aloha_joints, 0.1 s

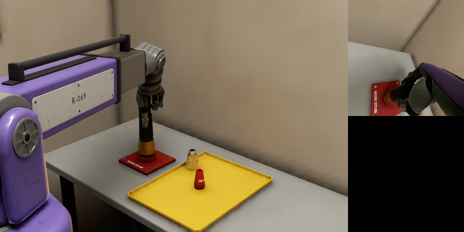R joints -31 84 119 16 -56 -30, 603 392 929, -6 -7 -100, 56 82 -9, 30, tips 14 22 122, 24 66 123, 6 68 124, -8 28 66, -17 31 57. Torso joints 700. Base. Camera -110 -682 1483, 56 73 -39, 79 -61 -1
[-0.534, 1.471, 0.119, 0.283, -0.979, -0.530, 0.33, 0.014, 0.022, 0.122, 0.024, 0.066, 0.123, 0.006, 0.068, 0.124, -0.008, 0.028, 0.066, -0.017, 0.031, 0.057, 0.700, 0.000, 0.000, 0.000]

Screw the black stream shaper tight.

[-0.614, 1.468, 0.103, -0.107, -0.918, 0.212, 0.17, 0.017, 0.040, 0.117, 0.022, 0.055, 0.121, 0.006, 0.056, 0.119, -0.008, 0.029, 0.064, -0.017, 0.031, 0.057, 0.700, 0.000, 0.000, 0.000]
